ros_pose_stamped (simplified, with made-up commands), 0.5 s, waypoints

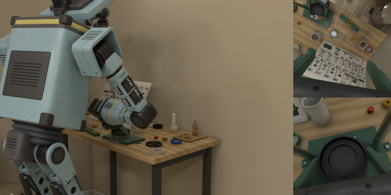R 381 -96 50, 69 -17 -70, -24 -97 0, 99. L 487 95 465, 0 0 -100, 0 100 0, 110. Base. Camera -1264 -1317 570, 83 53 -16, 54 -84 0
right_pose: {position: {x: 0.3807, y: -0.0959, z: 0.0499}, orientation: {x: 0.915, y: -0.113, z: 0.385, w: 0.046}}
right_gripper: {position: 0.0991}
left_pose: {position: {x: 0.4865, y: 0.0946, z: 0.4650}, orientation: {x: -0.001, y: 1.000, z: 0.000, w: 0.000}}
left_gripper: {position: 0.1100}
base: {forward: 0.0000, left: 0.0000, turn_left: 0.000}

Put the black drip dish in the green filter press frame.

right_pose: {position: {x: 0.3971, y: -0.1011, z: 0.0399}, orientation: {x: 0.915, y: -0.112, z: 0.385, w: 0.045}}
right_gripper: {position: 0.0893}
left_pose: {position: {x: 0.4866, y: 0.0946, z: 0.4649}, orientation: {x: -0.001, y: 1.000, z: 0.000, w: 0.000}}
base: {forward: 0.0002, left: 0.0001, turn_left: 0.000}
